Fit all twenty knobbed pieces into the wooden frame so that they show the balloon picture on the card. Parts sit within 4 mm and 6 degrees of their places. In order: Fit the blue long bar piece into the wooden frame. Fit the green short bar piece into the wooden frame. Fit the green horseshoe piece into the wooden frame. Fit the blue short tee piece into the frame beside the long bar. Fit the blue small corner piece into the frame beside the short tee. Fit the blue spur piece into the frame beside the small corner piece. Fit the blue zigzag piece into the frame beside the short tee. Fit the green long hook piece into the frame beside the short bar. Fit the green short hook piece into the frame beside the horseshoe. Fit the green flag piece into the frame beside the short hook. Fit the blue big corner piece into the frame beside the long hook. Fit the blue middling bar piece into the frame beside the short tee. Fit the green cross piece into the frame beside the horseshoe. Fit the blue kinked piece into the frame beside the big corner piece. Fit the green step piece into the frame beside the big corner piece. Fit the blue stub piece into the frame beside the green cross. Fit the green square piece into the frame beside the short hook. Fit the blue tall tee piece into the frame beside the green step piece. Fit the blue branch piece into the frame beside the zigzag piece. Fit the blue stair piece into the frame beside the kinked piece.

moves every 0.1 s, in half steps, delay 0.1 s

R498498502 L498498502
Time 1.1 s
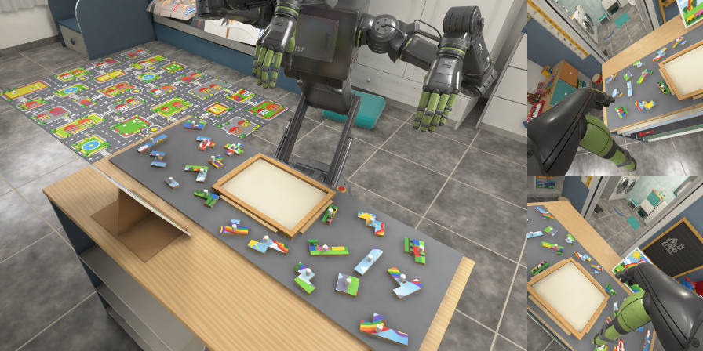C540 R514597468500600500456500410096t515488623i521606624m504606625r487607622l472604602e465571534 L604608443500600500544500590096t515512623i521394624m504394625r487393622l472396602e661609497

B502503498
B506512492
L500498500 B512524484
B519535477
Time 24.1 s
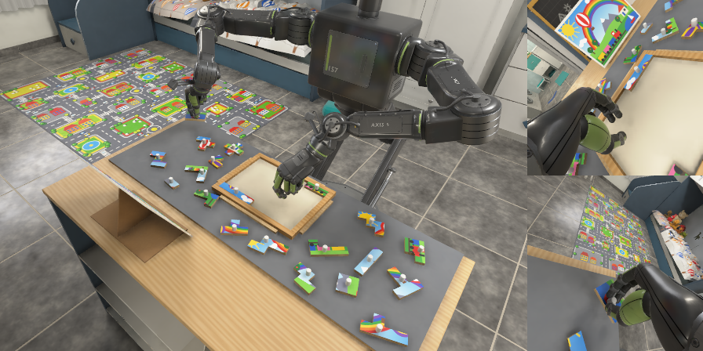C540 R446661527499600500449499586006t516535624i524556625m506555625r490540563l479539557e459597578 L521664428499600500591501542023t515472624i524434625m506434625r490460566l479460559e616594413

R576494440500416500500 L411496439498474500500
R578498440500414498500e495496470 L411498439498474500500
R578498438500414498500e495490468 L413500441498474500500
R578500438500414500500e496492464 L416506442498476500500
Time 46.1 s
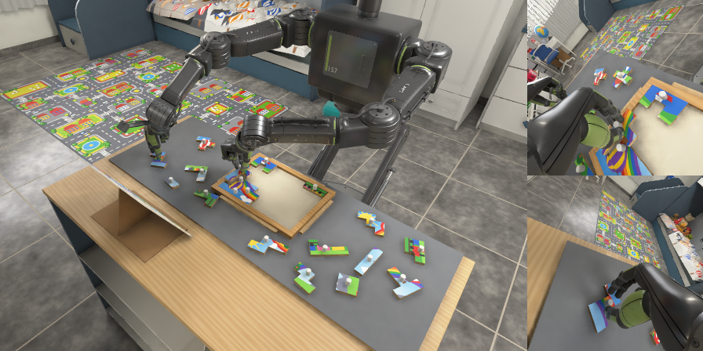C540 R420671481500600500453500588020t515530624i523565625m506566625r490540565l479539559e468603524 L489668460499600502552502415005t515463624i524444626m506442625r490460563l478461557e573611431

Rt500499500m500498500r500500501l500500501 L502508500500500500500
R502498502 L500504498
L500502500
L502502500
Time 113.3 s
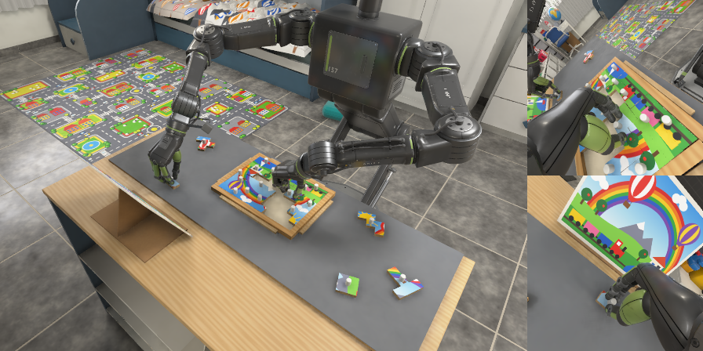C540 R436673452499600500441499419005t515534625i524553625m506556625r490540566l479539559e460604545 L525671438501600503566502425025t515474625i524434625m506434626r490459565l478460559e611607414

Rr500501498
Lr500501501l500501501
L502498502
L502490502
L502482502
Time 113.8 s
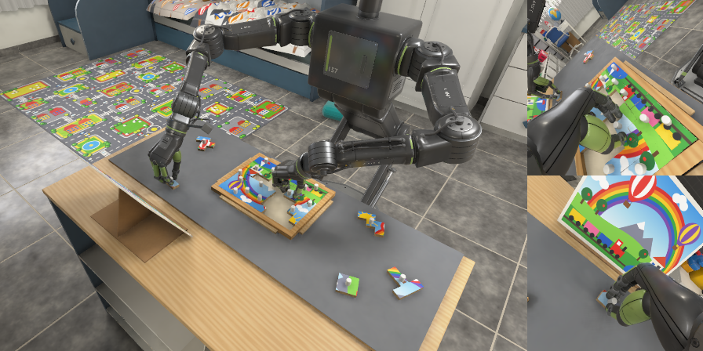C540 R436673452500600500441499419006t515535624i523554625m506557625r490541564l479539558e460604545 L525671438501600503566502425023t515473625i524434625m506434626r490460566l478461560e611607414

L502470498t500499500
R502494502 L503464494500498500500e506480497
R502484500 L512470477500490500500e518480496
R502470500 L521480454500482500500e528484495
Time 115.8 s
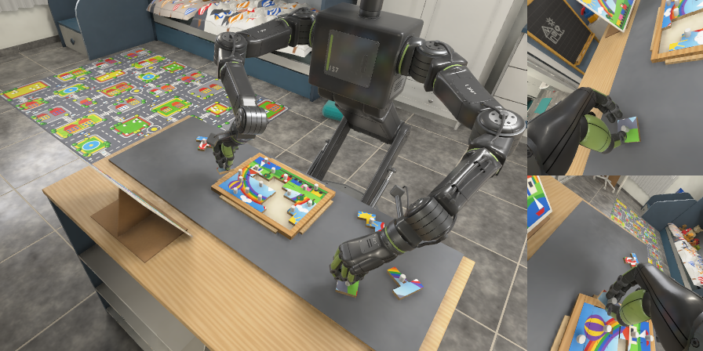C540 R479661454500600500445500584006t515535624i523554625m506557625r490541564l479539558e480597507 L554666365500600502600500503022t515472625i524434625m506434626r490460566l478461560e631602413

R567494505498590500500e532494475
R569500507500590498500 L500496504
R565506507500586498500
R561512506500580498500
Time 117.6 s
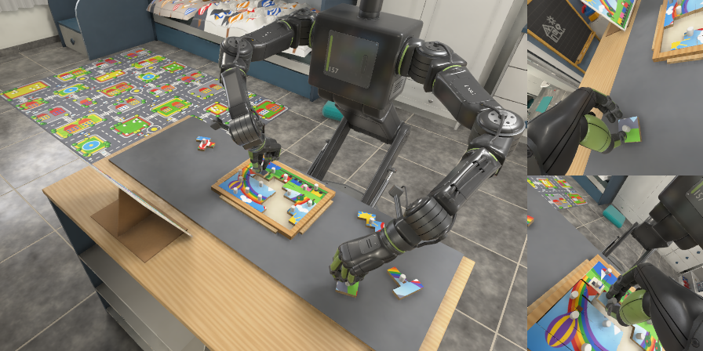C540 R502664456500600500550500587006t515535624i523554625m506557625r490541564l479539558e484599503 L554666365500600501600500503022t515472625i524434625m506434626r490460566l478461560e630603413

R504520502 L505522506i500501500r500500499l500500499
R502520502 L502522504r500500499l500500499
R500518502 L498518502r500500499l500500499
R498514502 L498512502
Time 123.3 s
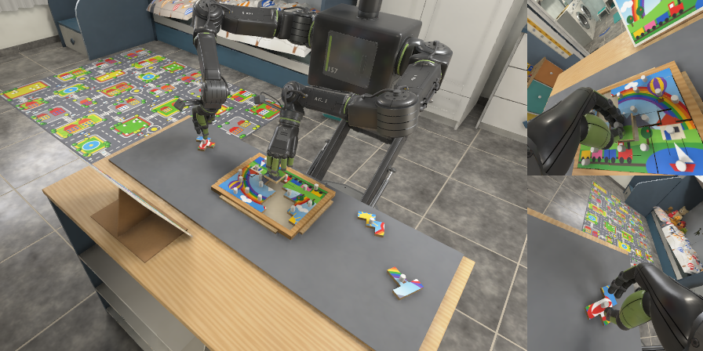C540 R454666504500600499455501589022t515528624i524566625m507565625r490540566l479539559e460585548 L515663451499600500533500595005t515464624i524444625m506444626r490460564l479461557e579599425

hold
hold
R504496500 L504500500
L504500498
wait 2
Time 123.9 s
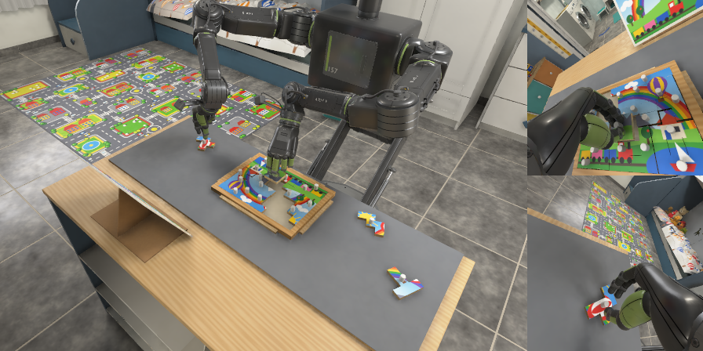C540 R454666504500600499455501589022t515528624i524566625m507565625r490540566l479539559e460585548 L515663451499600501533500594005t515464624i524444625m506444626r490460564l479461557e579599425

hold
R504508500500500502500t501502500i500499500m500499500 L504508500498498500500
R506518497r500501499l500500499 L504516498496498500500
R504522498t501502500r499500500l501500500 L504520498
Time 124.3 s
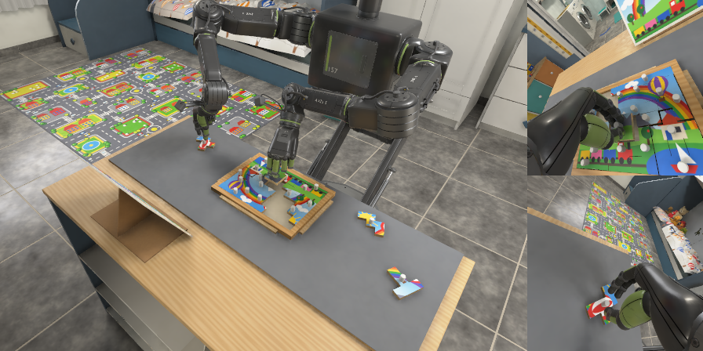C540 R454668503500600499455501589021t515529624i524565625m507565625r490540566l479539559e460586547 L515665450500600500532501595005t515464624i524444625m506444626r490460564l479461557e579599425

R502522500t500502500i500499500m500499500r500500499l500500499 L502520500498500502500
R502518502i500499500r500500501l500500501 L502518500
R502512502t499500500 L502514500
Rt500499500 L502510500
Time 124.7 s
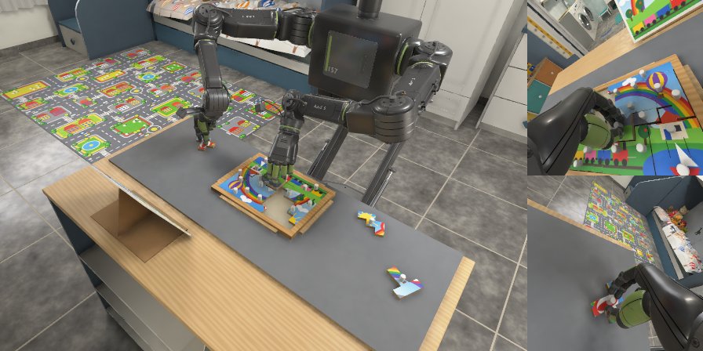C540 R454672503500600499455500589018t515531624i524564625m506564625r490540565l479539559e460588546 L515669450499600498532502595005t515464624i524444625m506444626r490460564l479461557e579602425

L500506502
L500502502
L500500502
L502500502
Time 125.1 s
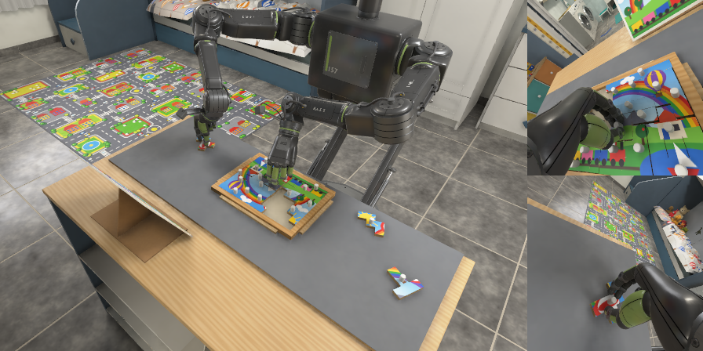C540 R454673503500600499455501589019t515530624i524564625m506564625r490540566l479539560e460589546 L515671450499600498532502595005t515464624i524444625m506444626r490460564l479461557e578604426

L502502502
hold
L502498500
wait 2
Lt500498500m500501500
Lt500499500i500500501m500501500
Lt500502500i500498500m500498500
Lt500504500i500495500m500496500
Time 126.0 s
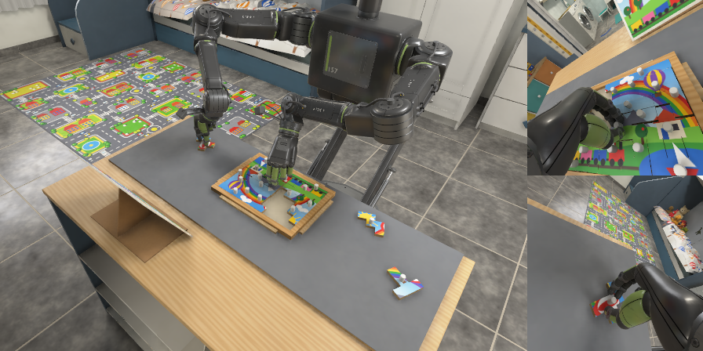C540 R454673503500600499455501589019t515530624i524564625m506564625r490540566l479539560e460589546 L515671450499600498532502595006t515464625i524444626m506443626r490460564l479461557e578604426

Lt500509499i500491499m500490499r500500501l500500501
Lt500507500
Lt500504500m500495500r500500502l500500502
hold
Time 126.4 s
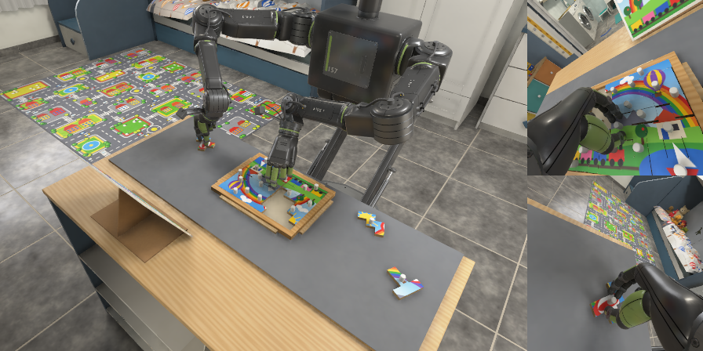C540 R454673503500600499455501589019t515530624i524564625m506564625r490540566l479539560e460589546 L515671450499600498532502595022t515472624i524436625m506434625r490460565l479461558e578604426

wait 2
L502494500
L502484500
L504474500
L506466497e502478498
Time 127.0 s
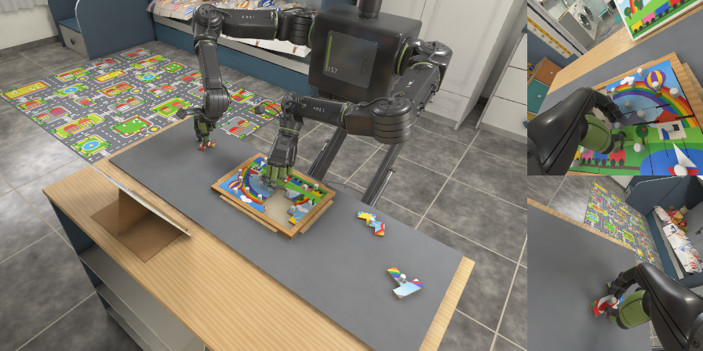C540 R454673503500600499455501589019t515530624i524564625m506564625r490540566l479539560e460589546 L515670450499600498532502595023t515472625i524435625m506434626r490460566l479461559e578603426

L514468484500494500500e509476493
L531476467500488500500
L551486445500482500500
R504498500 L565494427502476500500
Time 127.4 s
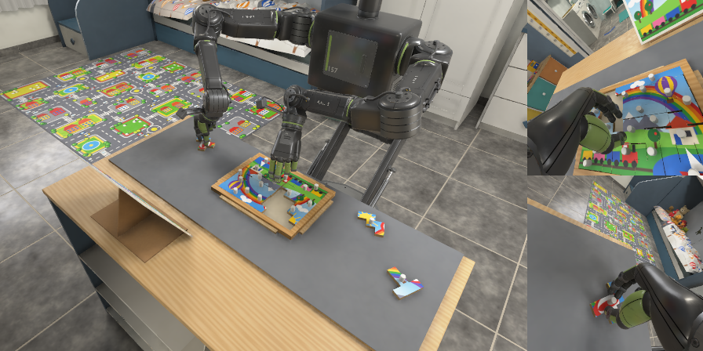C540 R454673503500600499455501589019t515530624i524564625m506564625r490540566l479539560e460589546 L518664447499600498528502596023t515472625i524435625m506434626r490460566l479461559e582599423

L572498418502474500500e573494468
L574498418500474500500e576490472
L574496416500472500500e580494476
L574498416502472498500e582496480
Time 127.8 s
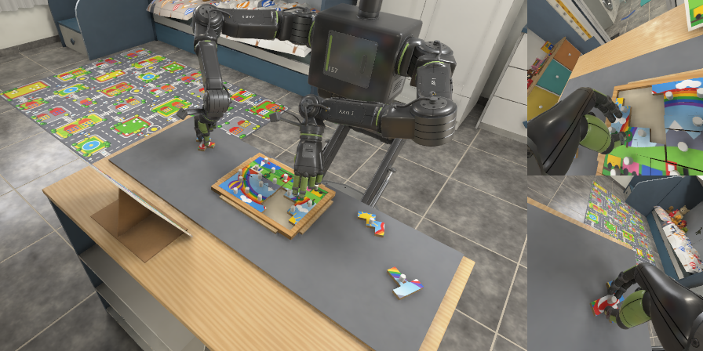C540 R455673503500600499455500589019t515530624i524564625m506564625r490540566l479539560e460589545 L533663429499600499509501600023t515472625i524435625m506434626r490460566l479461559e598598416

L572498418500472498500e575498486
L574498418500472500500e575494490
L574500416500472500500
L574498416500472500500
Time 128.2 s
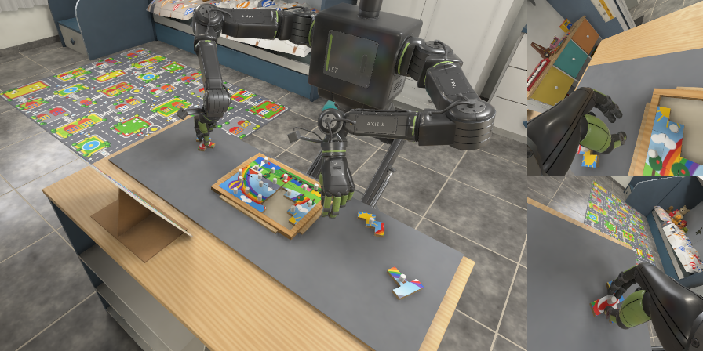C540 R455673503500600499455500589019t515530624i524564625m506564625r490540566l479539560e460589545 L549663411500600500487500599023t515472625i524435625m506434626r490460566l479461559e616597413

L572496418500472498500
L572498418500474498500e555494502
L572500418500474500500e549494505
L572498416500472500500e543498506
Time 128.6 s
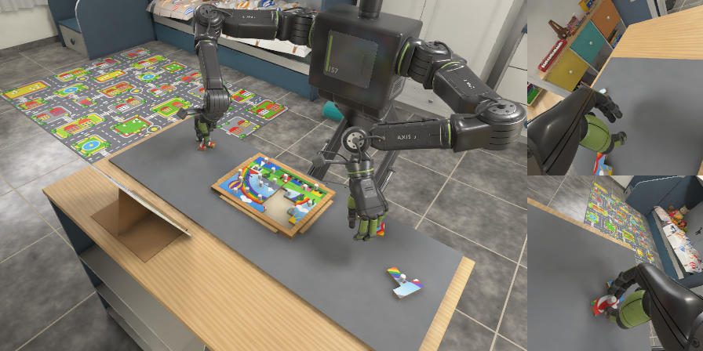C540 R455673503500600499455500589019t515530624i524564625m506564625r490540566l479539560e460589546 L565663392500600500467500594023t515472625i524435625m506434626r490460566l479461559e630597413

L570502420500472498500e533502507
L568506423500474498500e525504506
L558510436498480500500e519506504
L540508456498484500500
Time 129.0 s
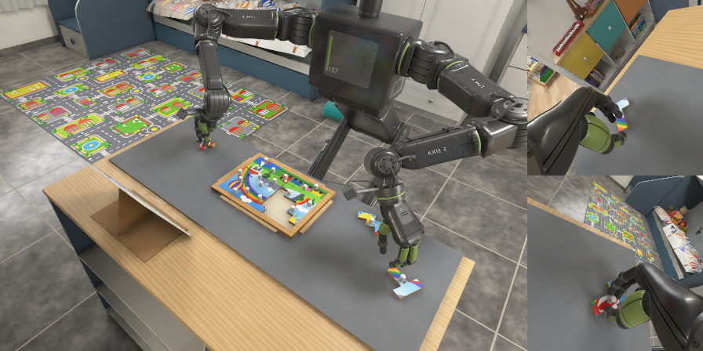C540 R455673503500600499455500589019t515530624i524564625m506564625r490540566l479539560e460589546 L581664374501600501448499585023t515472625i524435625m506434626r490460566l479461559e639597414

L522504478
L507500493
hold
hold
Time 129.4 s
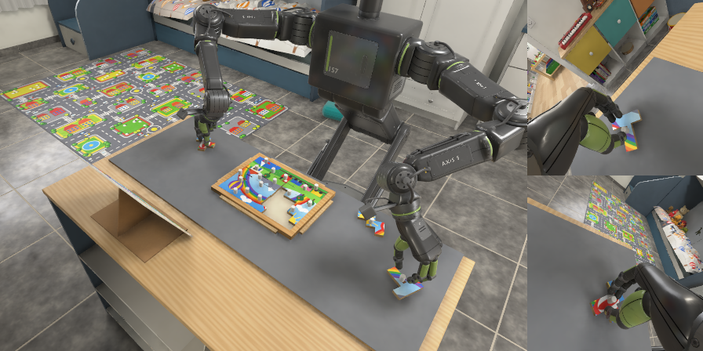C540 R455673503500600499455500589019t515530624i524564625m506564625r490540566l479539560e460589546 L587666368500600501442500582023t515472625i524435625m506434626r490460566l479461559e640597415

hold
L500498502500498500500
L498498504
hold
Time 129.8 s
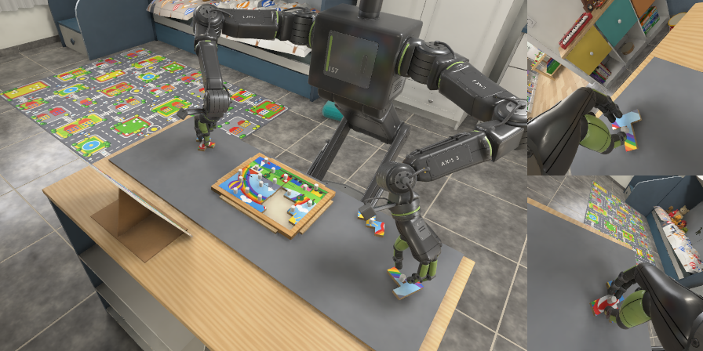C540 R455673503500600499455500589019t515530624i524564625m506564625r490540566l479539560e460589546 L586666368501600501441500581023t515472625i524435625m506434626r490460566l479461559e640598415

hold
hold
L501506506t500497499m500502499
L501514508500500502500r500500499l500500499
L503520506r500499500l501500500
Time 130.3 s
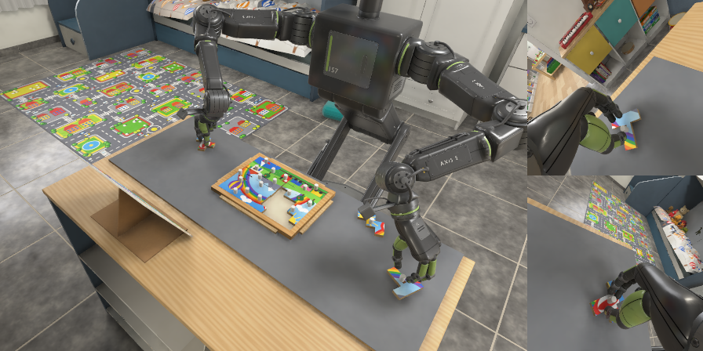C540 R455673503500600499455500589019t515530624i524564625m506564625r490540566l479539560e460589546 L586667368501600501441500581022t515472624i524435625m506434625r490460566l479461559e640598415

L502522502r500500499l500500499
L500520502t500499500r500500499
L500512502r500500498l500500498
hold
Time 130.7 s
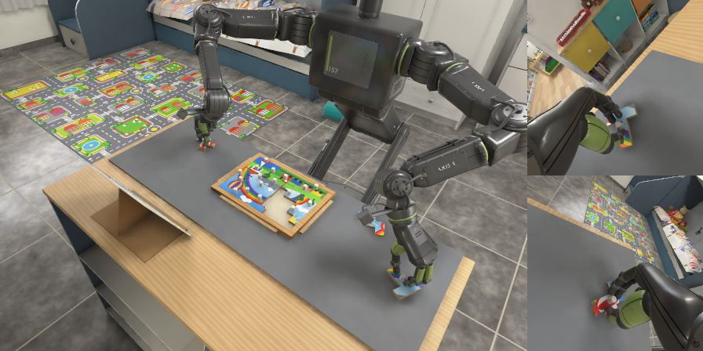C540 R455673503500600499455500589019t515530624i524564625m506564625r490540566l479539560e460589546 L586672369500600501441499581019t515469624i524435625m506436625r490460565l479461559e640600415

hold
L500498502
hold
Lt500498501i500504501m500504501r500500503l500500502
Li500504501
Lt500497500i500505500m500504500r500500502l500500502
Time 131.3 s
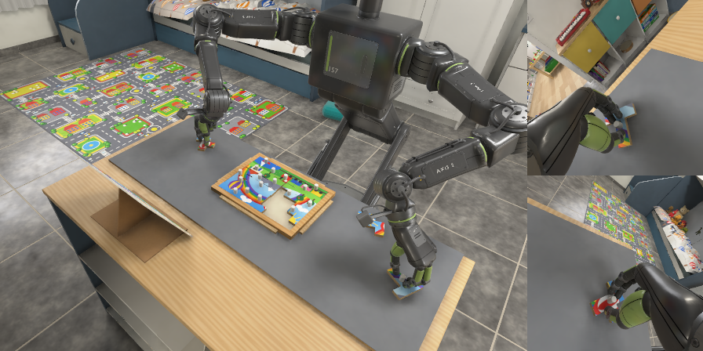C540 R455673503500600499455500589019t515530624i524564625m506564625r490540566l479539560e460589546 L586673369500600501441499581016t515468624i524436626m506438625r490460565l479461558e640600415

Lt500495500i500507499m500506500
Li500507500m500506500
Lt500496500i500506500m500505500
Lt499500500i500506500m500501500
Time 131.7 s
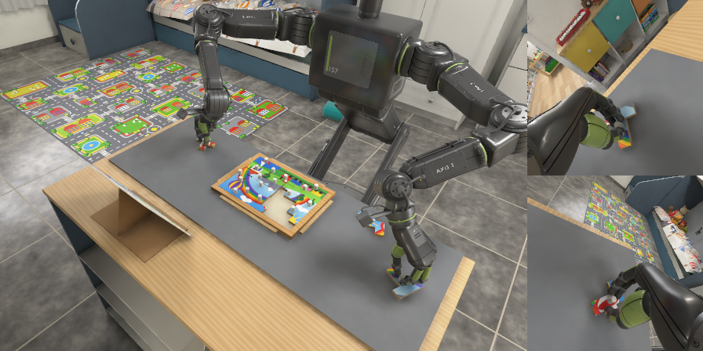C540 R455673503500600499455500589019t515530624i524564625m506564625r490540566l479539560e460589546 L586673369500600501441499581006t515464625i524443626m506444626r490460566l478461559e640600415

Lt500497499i499502499m500502499r500500499
Lr500500498l501500499
Li499499499
Lr500500498l500500498
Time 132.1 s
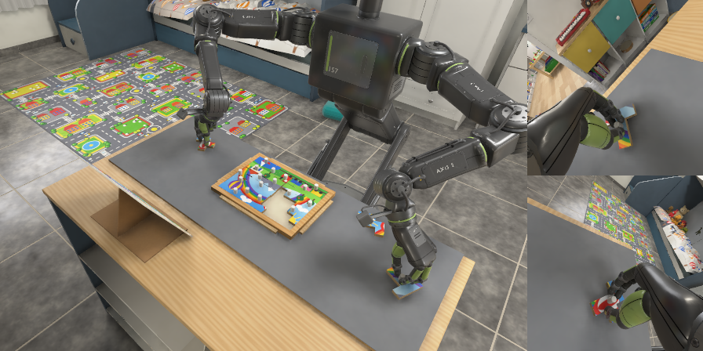C540 R455673503500600499455500589019t515530624i524564625m506564625r490540566l479539560e460589546 L586673369500600501441499581005t515464625i524444626m507444626r490460565l479461559e640600415

hold
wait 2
L500494502
L500484502
L500470502
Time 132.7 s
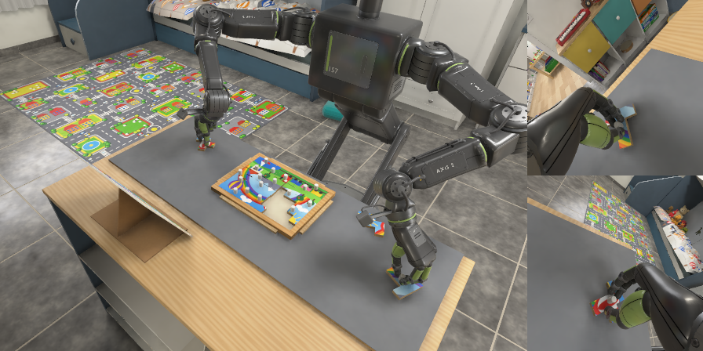C540 R455673503500600499455500589019t515530624i524564625m506564625r490540566l479539560e460589546 L586673369500600501441499581005t515464624i524443626m507444626r490460563l478461557e640600415

L498456502498502500500
L495448507498508500500
L480456524500526500500e514478503
L462470542500546500500e515480507
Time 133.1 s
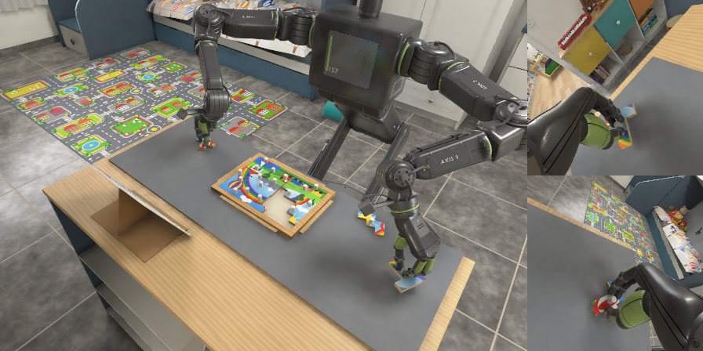C540 R455673503500600499455500589019t515530624i524564625m506564625r490540566l479539560e460589546 L586664369500600500444500583005t515464624i524443626m507444626r490460563l478461557e642598415

L444486560500566500500e515490505
R500498502 L433496571502582500500e515498505
L427496576500588500500e515498505
L428498578500590500500e508500503
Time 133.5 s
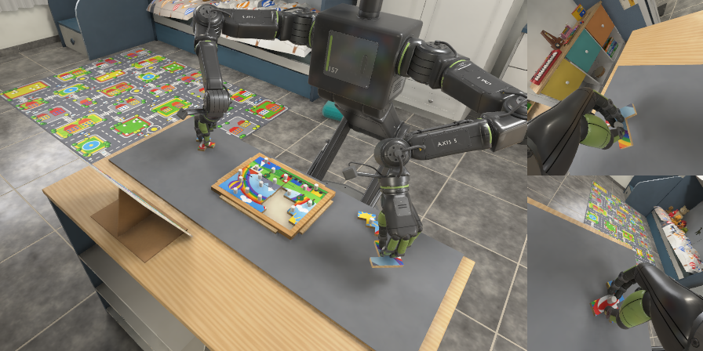C540 R455673503500600499455500589019t515530624i524564625m506564625r490540566l479539560e460589545 L574661381500600501488499599005t515464624i524443626m507444626r490460563l478461557e645595416

L428500578500588500500e502500500
L428498578500588502500e498500500
L428498578502590502500e490496497
L428500578502590500500e473494493
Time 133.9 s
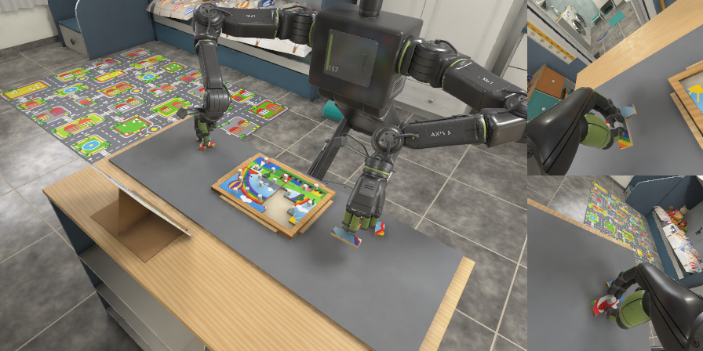C540 R455673503500600499455500589019t515530624i524564625m506564625r490540566l479539560e460589545 L558661398500600500553500585005t515464624i524443626m507444626r490460563l478461557e646594416

L425496576500588502500e459492490
L427498574500588502500e451490489
L429500574500588502500
L429500572500586500500
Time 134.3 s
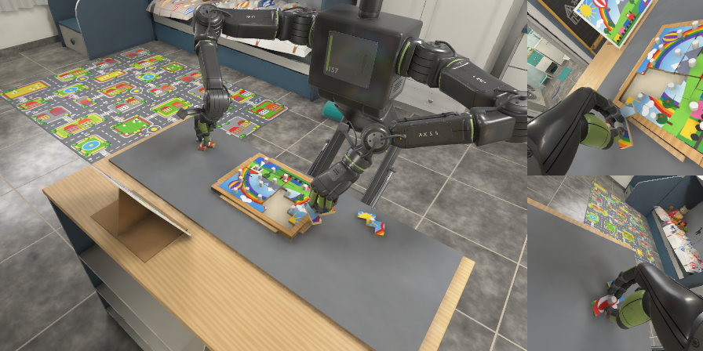C540 R455673503500600499455500589019t515530624i524564625m506564625r490540566l479539560e460589545 L542661414500600500595500532005t515464624i524443626m507444626r490460563l478461557e638593414

L431504569500582500500
L432508567500578502500
L449510551500560502500
L469506533500540502500
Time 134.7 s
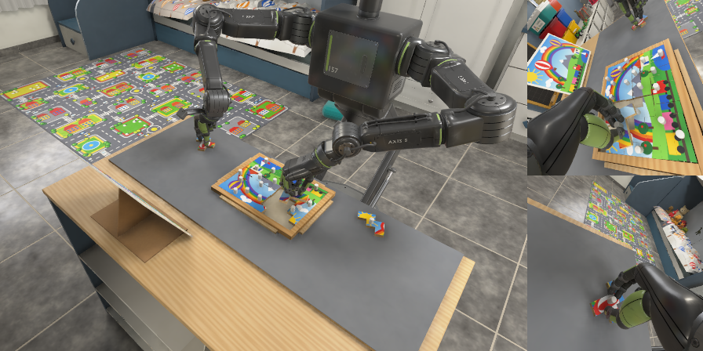C540 R455673503500600499455500589019t515530624i524564625m506564625r490540566l479539560e460589545 L526662430500600500595500470005t515464624i524443626m507444626r490460563l478461557e620594412

L488502517500522500500
L499500506
L502498502500500502500
L502498500
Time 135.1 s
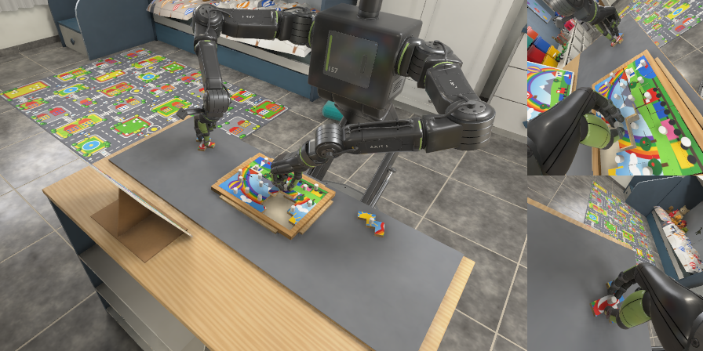C540 R455673503500600499455500589019t515530624i524564625m506564625r490540566l479539560e460589546 L521663434500600500587500452005t515464624i524443626m507444626r490460563l478461557e613598413

hold
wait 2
L502498500
L504500498
hold
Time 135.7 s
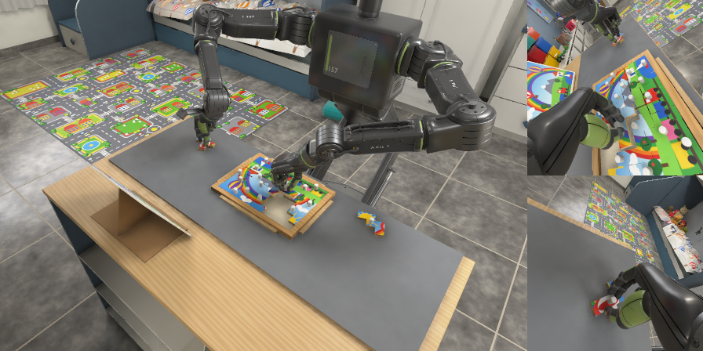C540 R455673503500600499455500589019t515530624i524564625m506564625r490540566l479539560e460589546 L521663434499600500588501452005t515464624i524443626m507444626r490460563l478461557e614598413

hold
hold
L498498496500504500500
L493500493502508502500
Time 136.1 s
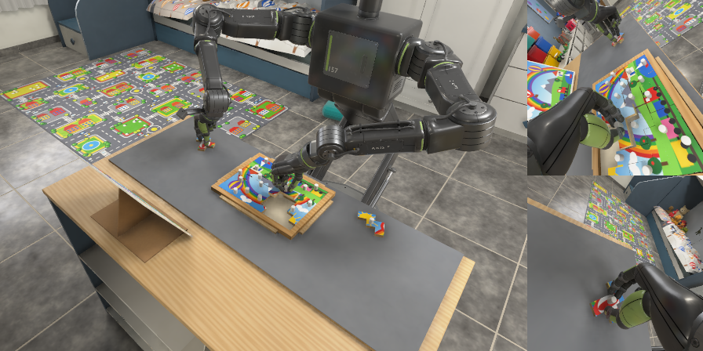C540 R455673503500600499455500589019t515530624i524564625m506564625r490540566l479539560e460589546 L522663434499600500588501452005t515464624i524443626m507444626r490460563l478461557e614598413

L496506496
L500512498
L500516500
L500518502
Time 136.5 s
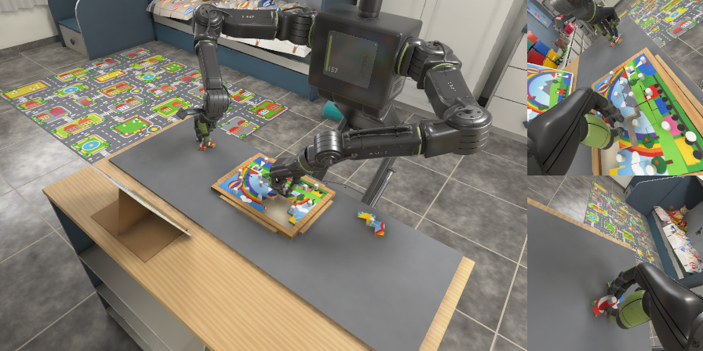C540 R455673503500600499455500589019t515530624i524564625m506564625r490540566l479539560e460589546 L521666433499600501586502449005t515464624i524443626m507444626r490460563l478461557e613600413

L502516502
L502514502
L502510504
L503506506e498498500
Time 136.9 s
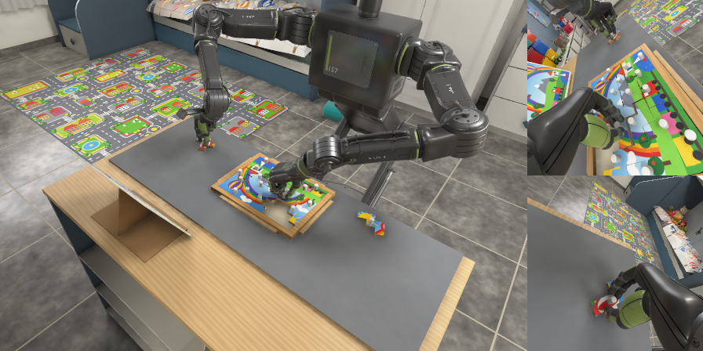C540 R455673503500600499455500589019t515530624i524564625m506564625r490540566l479539560e460589546 L521670433499600501586502449005t515464624i524443626m507444626r490460563l478461557e613603413

L503502506e500496500
L502500504e500500500
L502502504e498502500
L502502502
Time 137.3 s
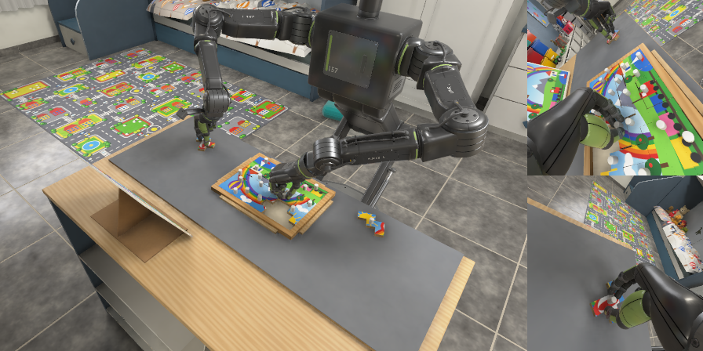C540 R455673503500600499455500589019t515530624i524564625m506564625r490540566l479539560e460589546 L521671434499600501586502449005t515464624i524443626m507444626r490460563l478461557e612603413

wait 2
Rt500505500i500495500m500495500 Lt500499500m500501500
Lt500501500i500500501m500501500
Ri500494500m500495500 Lt500502500i500498500m500498500
Rt500504500i500494500m500495500 Lt500504500i500495500m500495500
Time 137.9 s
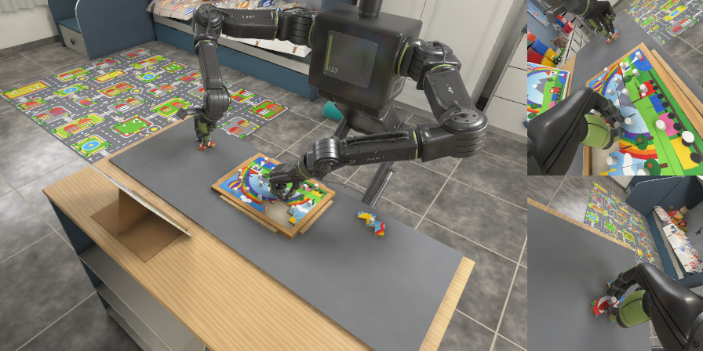C540 R455673503500600499455500589012t515533624i524560626m506560625r490540566l479539560e460589546 L521671434499600501586502449006t515465625i524443626m507444626r490460563l478461557e612603413

Rt500504500i500494500m500495500 Lt500508499i500491499m500489499r500500501l500500501
Rt500504500i500494500m500495500 Lt500506500i500493500r500500502
Rt500502499i500498499m500499499 Lm500495500l500500502
Rr500500499l500500499 Li500499500m500499500
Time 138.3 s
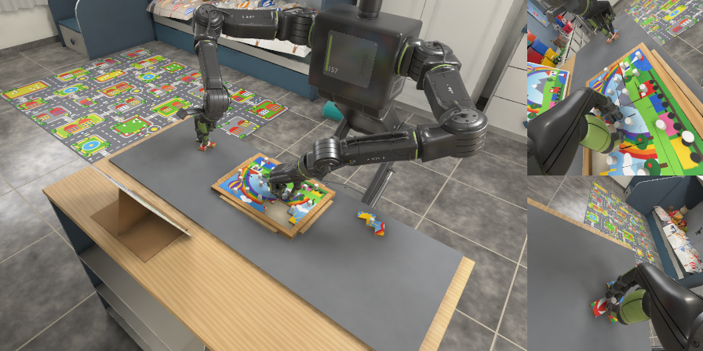C540 R455673503500600499455500589005t515535625i524555626m507556626r490540566l479539560e460589546 L521671434499600501586502449021t515471624i524436625m507435625r490460564l478461558e612603413

Rr500500498l500500498 Lr500500501l501500501
hold
Rr500500498 L502492500
L502484502
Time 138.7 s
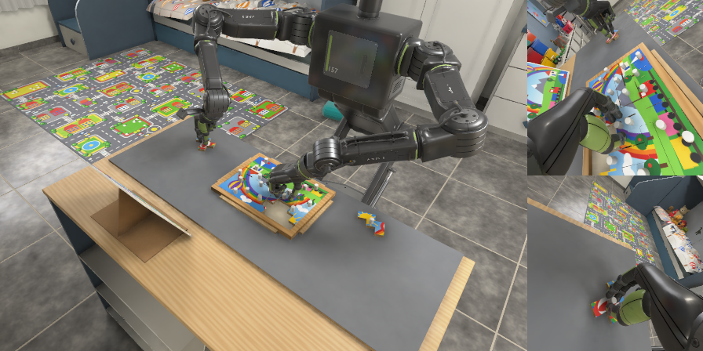C540 R455673503500600499455500589005t515535624i524555625m507556625r490540564l478539558e460589546 L521671434499600501586502449023t515472625i524435626m507434625r490460566l479461559e612603413

L502474502
L506466499
R502490500 L521468494
R502478500 L545476483
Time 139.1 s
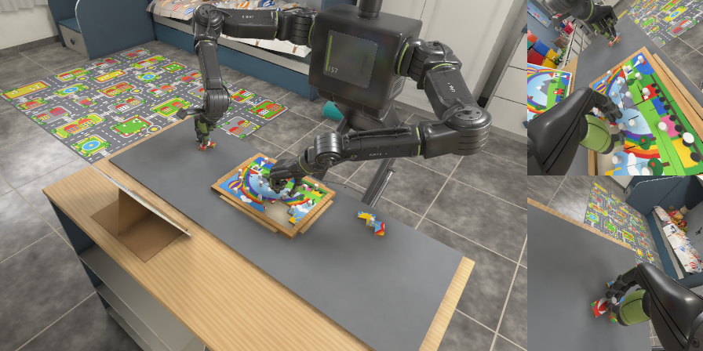C540 R455673503500600499455500589005t515535624i524555625m507556625r490540563l478539558e460589546 L521666434498600501586502449023t515472625i524435626m507434625r490460566l479461559e613600413

R502462500 L570484475500502500500e564488497
R504450498500496500500 L593494466500504500500
R515452486502484500500 L607498461500504498500
R529464465502464500500 L609500461500504498500
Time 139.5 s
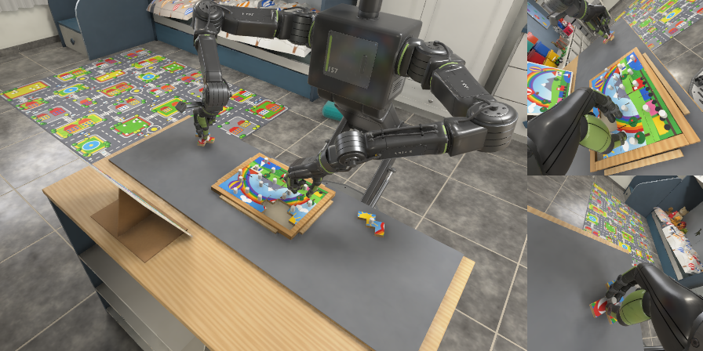C540 R455666503500600499454500589005t515535624i524555625m507556625r490540563l478539558e460585547 L535663428498600501585502448023t515472625i524435626m507434625r490460566l479461559e628598413

R544478443500444502500 L607500461500506498500
R557492426500426500500 L607500461e585496525
R564498415500416500500 L605504463500504498500
R567498413500412500500e524484441 L601508464500504498500
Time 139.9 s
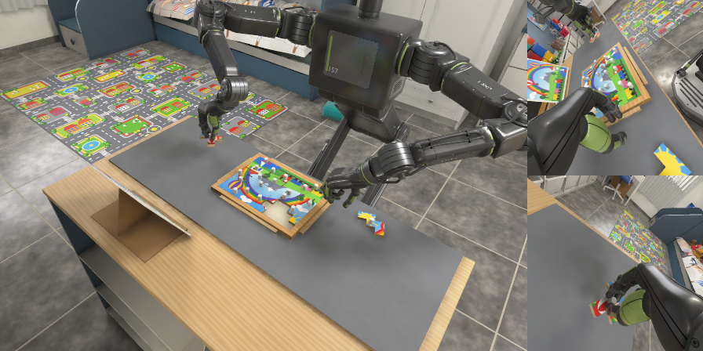C540 R464661491500600500423500563005t515535624i524555625m507556625r490540563l478539558e462582540 L559663419499600500584501445023t515472625i524435626m507434625r490460566l479461559e649599417

R568498415500412500500e523484449 L584510471502504498500
R566498415500412498500e522486458 L556510480
R564500415500414498500 L529506489
R564500415498414498500 L510500497
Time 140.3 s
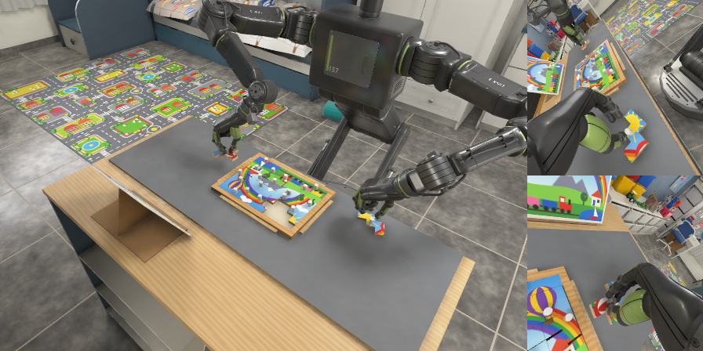C540 R479661471499600501400499501005t515535624i524555625m507556625r490540563l478539558e468578528 L578665413499600501582501443023t515472625i524435626m507434625r490460566l479461559e662599423

R564498415498412498500 L502498502
R564498415500412498500
R566498415500412498500
R565500413498412498500e515504474
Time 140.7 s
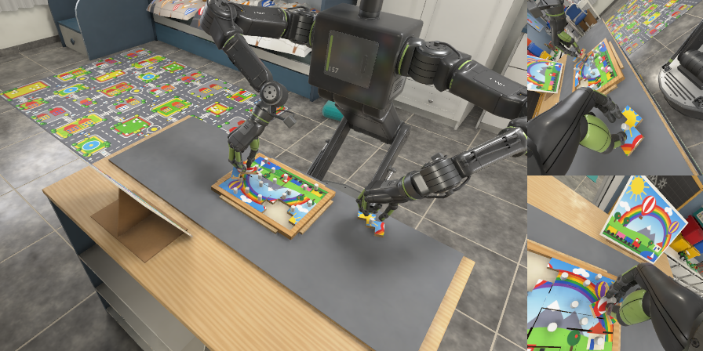C540 R493661452499600501421500438005t515535624i524555625m507556625r490540563l478539558e471578521 L579666412500600501582501443023t515472625i524435626m507434625r490460566l479461559e662599424

R562502415498414498500e519508470
R560506419500418498500e524510463
R549508433498432496500e525510465
R531508453498452496500e515522474
